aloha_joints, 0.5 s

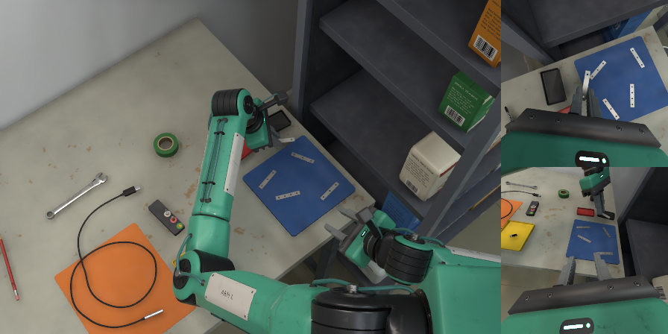R joints 28 1 -80 110 -9 -73 -152, 396 229 137, 60 54 -59, 78 -57 26, 36. L joints 26 37 -15 81 65 -86 107, 629 369 71, 16 -44 -88, -98 -18 -8, 9. Torso joints 734. Camera -99 355 1279, 47 5 -88, 6 -100 -2
[0.446, 0.647, -0.259, 1.414, 1.137, -1.509, 1.866, 0.08, 0.494, 0.018, -1.400, 1.917, -0.158, -1.277, -2.650, 0.33, 0.734]

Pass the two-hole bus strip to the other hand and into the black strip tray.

[0.570, 0.579, -0.260, 1.216, 1.012, -1.458, 2.098, 0.00, 0.494, 0.018, -1.400, 1.917, -0.158, -1.277, -2.650, 0.33, 0.734]
